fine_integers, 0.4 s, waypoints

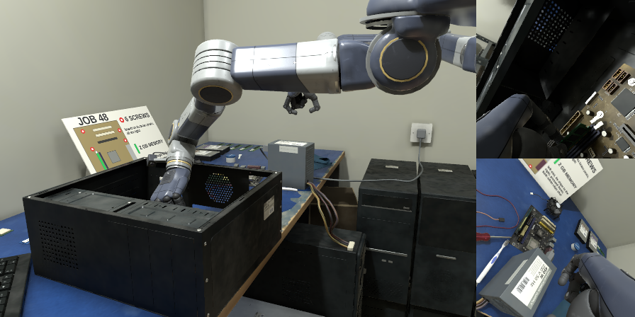R 632 -135 253, -1 -31 -95, 90 41 -14, 26, tips 16 18 107, 17 75 107, 6 44 74, -10 40 66, -22 39 60. L 470 435 52, -29 -11 -95, 45 -89 -4, 0, tips 15 -38 124, 17 -51 125, 6 -45 63, -10 -43 56, -22 -42 51. Base. Camera -265 775 411, 79 -56 -24, -58 -81 -2
63212,-13545,25349,15738,25028,-4033,2614,1613,1808,10650,1664,7491,10747,611,4353,7424,-960,4028,6585,-2172,3931,5951,46958,43452,5158,29845,7107,-4839,0,1519,-3765,12394,1662,-5103,12533,626,-4473,6304,-999,-4317,5582,-2190,-4200,5056,0,0,0

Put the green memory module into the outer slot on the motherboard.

63230,-13544,25339,15739,25026,-4034,2644,1622,1760,10691,1666,7496,10742,613,4357,7365,-963,4036,6545,-2159,3940,5953,47205,43650,5104,29907,7138,-4643,0,1810,-4971,11993,1864,-3816,12019,625,-4475,6297,-1011,-4340,5570,-2120,-4118,5125,1,-1,-2
